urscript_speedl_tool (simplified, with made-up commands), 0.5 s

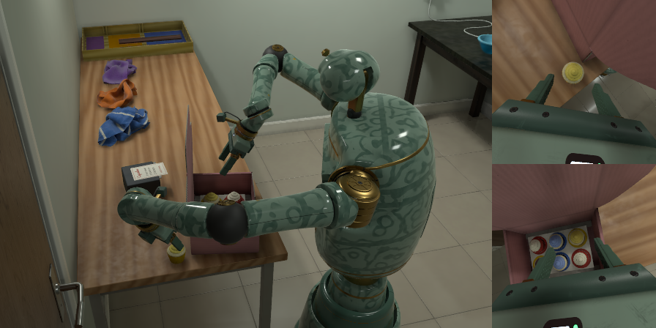R -60 907 1351, -50 86 -5, -8 1 100, 74. L -206 986 1083, 27 88 38, 82 1 -58, 74. Base. Camera 1083, 1 56 83, 100 -1 0

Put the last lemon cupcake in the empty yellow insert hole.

right: speedl(in_tool([0.000, 0.000, 0.000, 0.00, 0.00, 0.00]), a=5)
right: rq_move(83)
left: speedl(in_tool([-0.003, 0.000, 0.071, -0.01, 0.01, -0.01]), a=5)
left: rq_move(101)
set_base([0.000, 0.000, 0.000])
